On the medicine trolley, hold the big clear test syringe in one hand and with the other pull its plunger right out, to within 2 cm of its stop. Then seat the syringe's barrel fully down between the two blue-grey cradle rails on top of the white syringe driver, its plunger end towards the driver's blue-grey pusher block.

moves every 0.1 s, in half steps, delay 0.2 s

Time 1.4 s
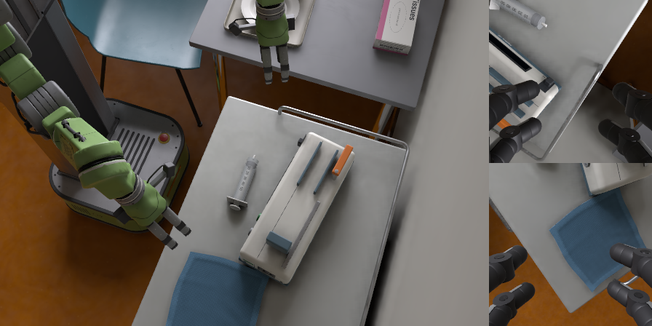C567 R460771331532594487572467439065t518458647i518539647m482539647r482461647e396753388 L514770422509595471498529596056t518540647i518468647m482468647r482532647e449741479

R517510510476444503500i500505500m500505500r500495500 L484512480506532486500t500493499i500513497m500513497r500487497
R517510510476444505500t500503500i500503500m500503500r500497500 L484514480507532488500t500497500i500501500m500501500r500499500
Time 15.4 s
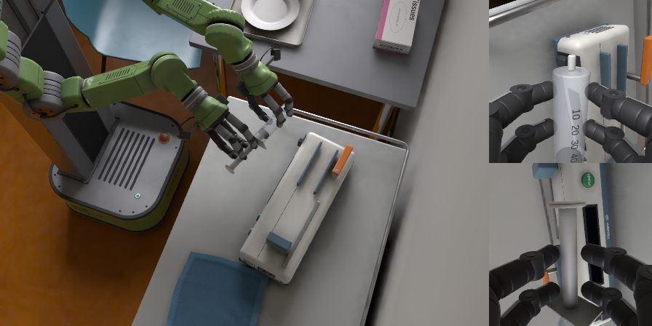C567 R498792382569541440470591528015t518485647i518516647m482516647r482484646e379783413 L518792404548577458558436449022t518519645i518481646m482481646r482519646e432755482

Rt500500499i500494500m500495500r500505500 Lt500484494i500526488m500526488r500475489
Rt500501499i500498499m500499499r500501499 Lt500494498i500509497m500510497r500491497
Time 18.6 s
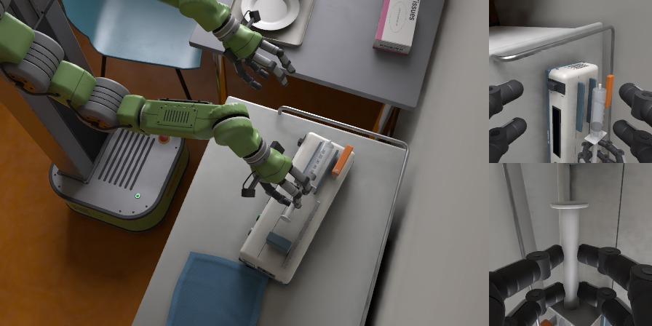C567 R527794354557575466434566535007t518489646i518512646m482512646r482489646e420766398 L514777422565567464559426467080t518548646i518452646m482452646r482548646e419758494

R500522500501498496500
R498522501
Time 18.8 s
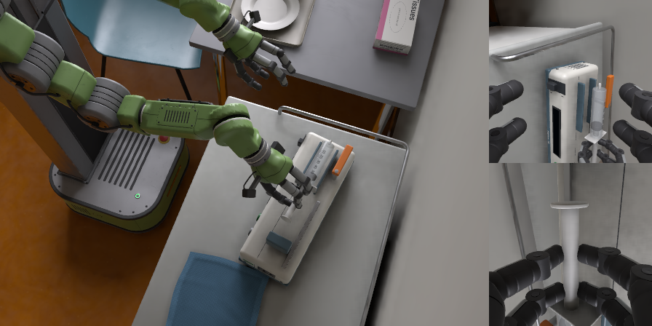C567 R528796354558575467434567535007t518489646i518512646m482512646r482489646e419767398 L515777422565567464559426467080t518548646i518452646m482452646r482548646e419758494

R496520501
R499516502
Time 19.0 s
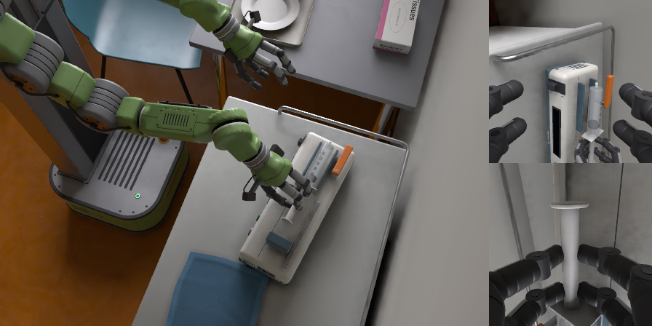C567 R528799354559574467435567535007t518489646i518512646m482512646r482489646e419768398 L515777422565567464559426467080t518548646i518452646m482452646r482548646e419758494

hold
R499500502
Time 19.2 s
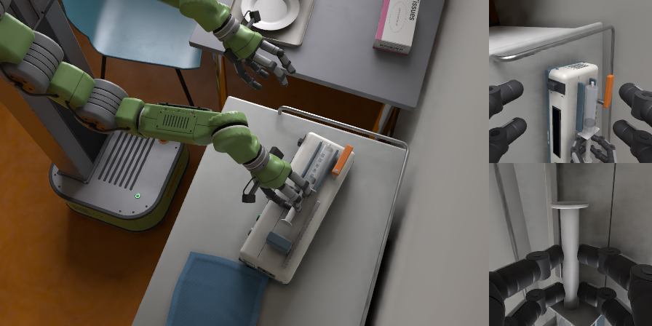C567 R528801354559574467435567535007t518489646i518512646m482512646r482489646e418768398 L515777422565567464559426467080t518548646i518452646m482452646r482548646e419758494

hold
hold
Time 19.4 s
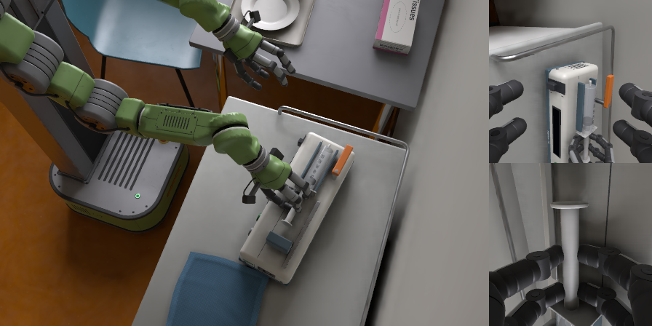C567 R528802354559574467435567535007t518489646i518512646m482512646r482489646e418768398 L515777422565567464559426467080t518548646i518452646m482452646r482548646e419758494

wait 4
R496494501t500512494i500481491m500482492r500517492
R497492503t500501500i500499500m500499500r500501500
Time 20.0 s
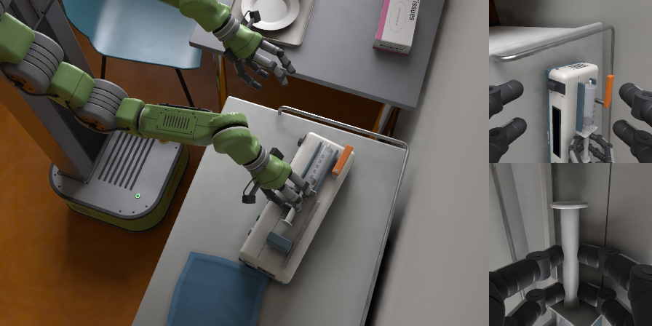C567 R528802354559574467435567535007t518489646i518512646m482512646r482489646e418768398 L515777422565567464559426467080t518548646i518452646m482452646r482548646e419758494

R497492503t500499500i500501500m500501500r500499500
R495492504
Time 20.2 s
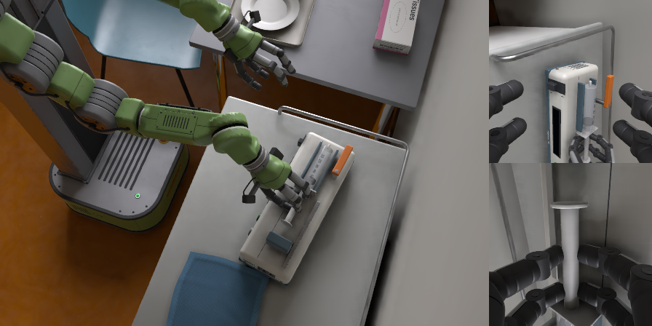C567 R528801354559574467435567535009t518488646i518512646m482512646r482488646e418768398 L515777422565567464559426467080t518548646i518452646m482452646r482548646e419758494

R494490502t500500499
R493490504
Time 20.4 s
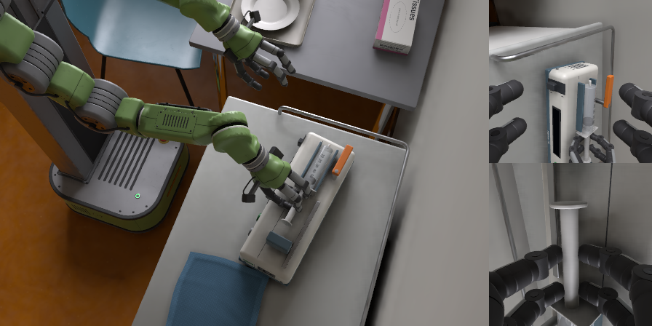C567 R528800355559574467435567535011t518487647i518514647m482514647r482487646e418768398 L515777422565567464559426467080t518548646i518452646m482452646r482548646e419758494

R487488506t500495500i500506500m500504500r500495500
R479482508t500487500i500513499m500512499r500486500
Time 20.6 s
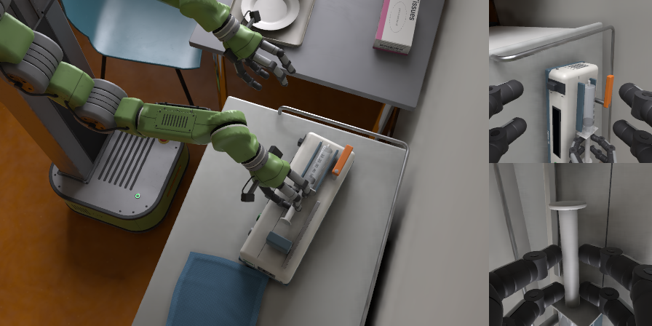C567 R527799355559574467435568535012t518486646i518514647m482515647r482487646e418768399 L515777422565567464559426467080t518548646i518452646m482452646r482548646e419758494

R468472511t500482500i500519499m500518499r500481500
R459464516t500482500i500519500m500519500r500480500
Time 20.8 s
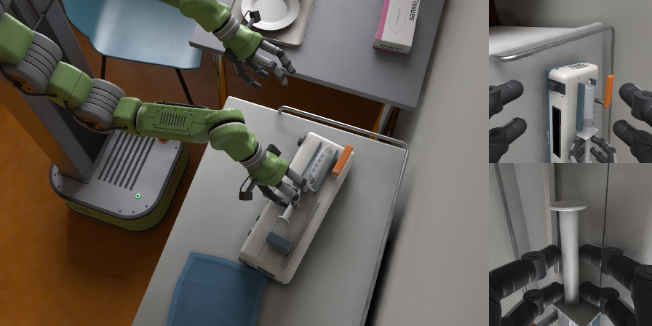C567 R525798355559574467435568535021t518481646i518518646m482518646r482483646e416769399 L515777422565567464559426467080t518548646i518452646m482452646r482548646e419758494

R447456519t500487500i500514500m500515500r500486500
R440448524
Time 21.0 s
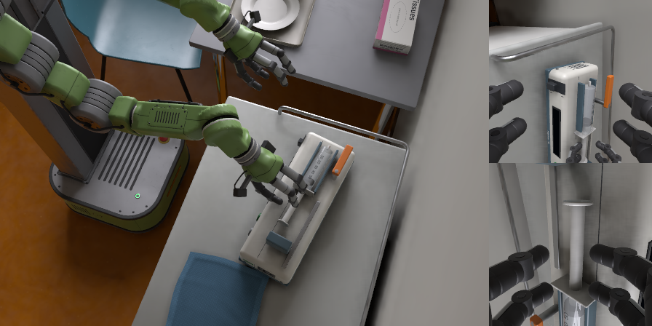C567 R521794357559574467435568535045t518469646i518530646m482530646r482470646e413770400 L515777422565567464559426467080t518548646i518452646m482452646r482548646e419758494

R440448522i500503500m500504500
R445454520
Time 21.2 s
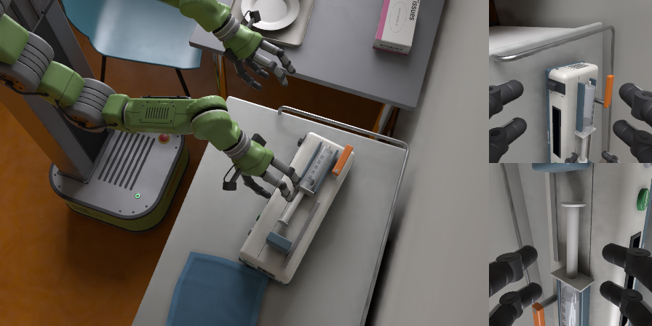C567 R515789359559573467435568535058t518463646i518537646m482537646r482464646e409772401 L515777422565567464559426467080t518548646i518452646m482452646r482548646e419758494

R457464517
R468472511
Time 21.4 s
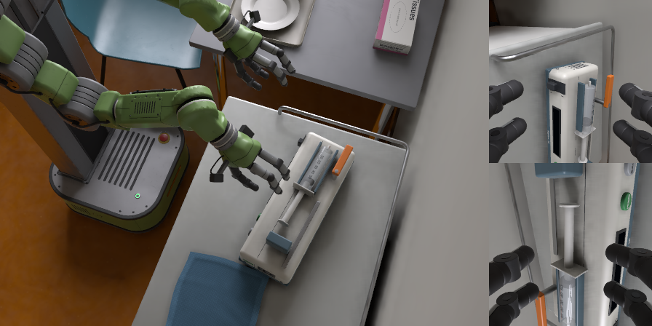C567 R509784361559573467435568535059t518462646i518538646m482538646r482463646e406773403 L514777422565567464559426467080t518548646i518452646m482452646r482548646e419758494

R483484505
R492494502
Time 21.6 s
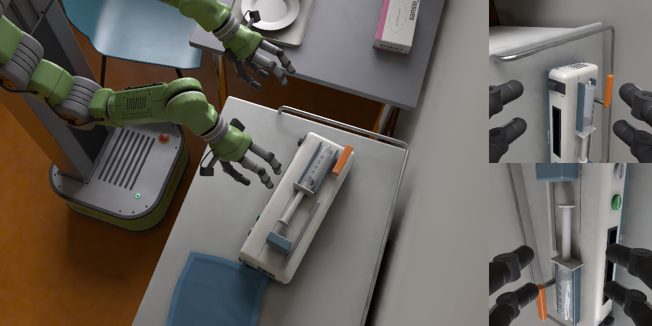C567 R505781363559573467435568535060t518462646i518538646m482538646r482462646e404773403 L514777422565567464559426467080t518548646i518452646m482452646r482548646e419758494

hold
hold
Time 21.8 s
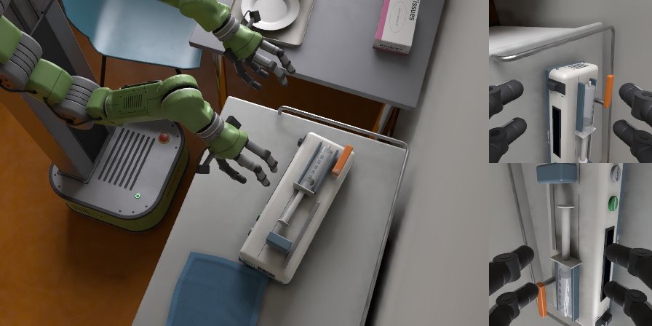C567 R505780363559574467435568535060t518462646i518538646m482538646r482462646e404773403 L515777422565567464559426467080t518548646i518452646m482452646r482548646e419758494

hold
hold
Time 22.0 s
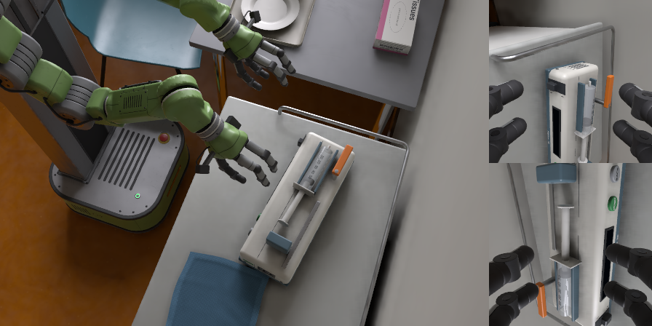C567 R505780363559574467435568535060t518462646i518538646m482538646r482462646e404773403 L515777422565567464559426467080t518548646i518452646m482452646r482548646e419758494

hold
hold
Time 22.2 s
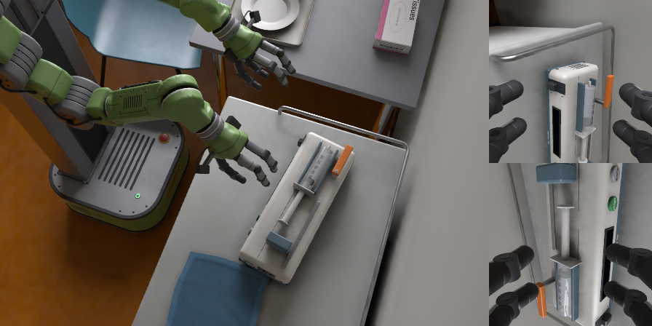C567 R505780363559574467435568535060t518462646i518538646m482538646r482462646e404773403 L515777422565567464559426467080t518548646i518452646m482452646r482548646e419758494

hold
hold
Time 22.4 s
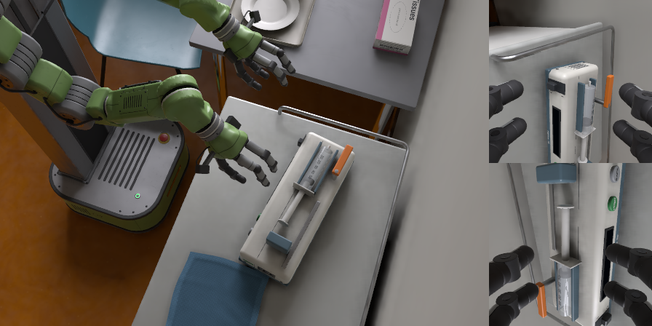C567 R505780363559574467435568535060t518462646i518538646m482538646r482462646e404773403 L515777422565567464559426467080t518548646i518452646m482452646r482548646e419758494

hold
hold
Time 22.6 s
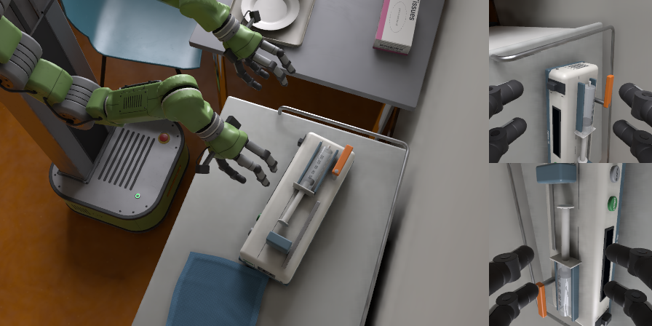C567 R505780363559574467435567535060t518462646i518538646m482538646r482462646e404773403 L515777422565567464559426467080t518548646i518452646m482452646r482548646e419758494

done
